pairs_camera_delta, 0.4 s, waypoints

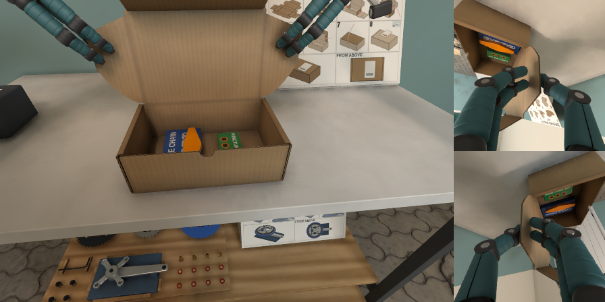R 107 -187 375, -60 59 54, -16 57 -80, 4, tips 0 -13 146, 12 8 147, -12 8 148. L -203 -162 345, 56 48 67, -44 -51 74, 11, tips 0 19 146, 12 -11 146, -12 -8 147. Base. Head -8 39. Camera 1047, 0 -78 -63

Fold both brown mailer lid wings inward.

R: position x=+0 y=+0 z=+0 rotation rx=+0.1 ry=-0.1 rz=-0.1 grip=-4 thumb thumb_x=+0 thumb_y=+26 thumb_z=-14 index index_x=+0 index_y=-18 index_z=-9 middle middle_x=+0 middle_y=-20 middle_z=-11 | L: position x=+0 y=+0 z=+0 rotation rx=-0.2 ry=+0.4 rz=+0.2 grip=-5 thumb thumb_x=+0 thumb_y=-1 thumb_z=+0 index index_x=+0 index_y=+3 index_z=+0 middle middle_x=+0 middle_y=+4 middle_z=+0 | base forward=+0 left=+0 turn_left=+0.0
